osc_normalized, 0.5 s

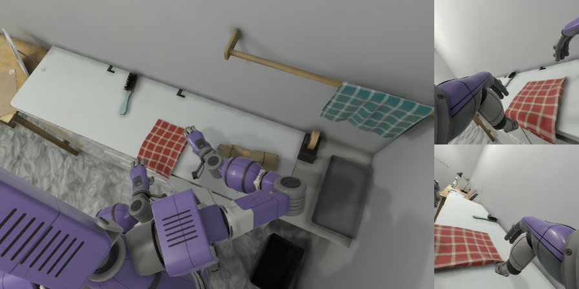R 434 -247 895, 45 21 -87, 87 12 48, 57, tips 15 11 124, 21 83 126, 4 83 126, -13 84 122. L 377 -47 895, 45 -10 -89, -89 -9 -44, 59, tips 15 -10 125, 21 -83 126, 4 -83 125, -13 -84 121. Base. Camera -37 -298 1965, 37 -4 -93, -33 -94 -8

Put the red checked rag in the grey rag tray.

[-0.265, 0.247, -0.023, 0.010, -0.147, -0.268, -0.20, 0.000, 0.000, 0.000, 0.000, 0.000, 0.000, 0.000, 0.000, 0.000, 0.000, 0.000, 0.000, 0.105, 0.205, -0.088, -0.027, -0.192, -0.316, -0.22, 0.000, 0.000, 0.000, 0.000, 0.000, 0.000, 0.000, 0.000, 0.000, 0.000, 0.000, 0.000, 0.000, 0.000, 0.000]
